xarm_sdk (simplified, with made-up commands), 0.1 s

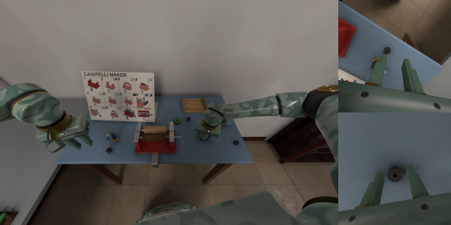R 421 -264 22, 1 1 -100, 50 86 1, 42. L 396 259 198, 0 -1 -100, -14 99 -1, 29. Base. Camera 146 -15 588, 66 -13 -74, -19 -98 0
right.set_servo_cartesian([421.2, -263.9, 21.7, 179.3, 0.0, 149.7])
right.set_gripper_position(322)
left.set_servo_cartesian([395.5, 259.5, 197.8, -179.3, -0.2, -171.8])
left.set_gripper_position(223)
base.move(0.0, 0.0, 0.0)

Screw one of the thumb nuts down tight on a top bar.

right.set_servo_cartesian([421.4, -263.9, 17.2, 179.1, 0.4, 149.7])
right.set_gripper_position(13)
left.set_servo_cartesian([395.2, 259.4, 198.0, -179.3, -0.2, -171.8])
base.move(0.1, 0.0, 0.0)
